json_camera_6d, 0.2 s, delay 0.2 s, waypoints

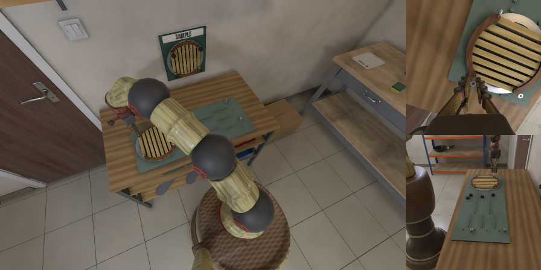R -405 -25 1000, -1 50 86, 73 60 -34, 13. Camera 938, 1 -51 -86
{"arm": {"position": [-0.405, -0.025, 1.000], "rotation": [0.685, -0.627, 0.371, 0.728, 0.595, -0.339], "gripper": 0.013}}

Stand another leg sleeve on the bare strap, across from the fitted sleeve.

{"arm": {"position": [-0.404, -0.021, 1.005], "rotation": [0.685, -0.627, 0.371, 0.729, 0.596, -0.338], "gripper": 0.008}}
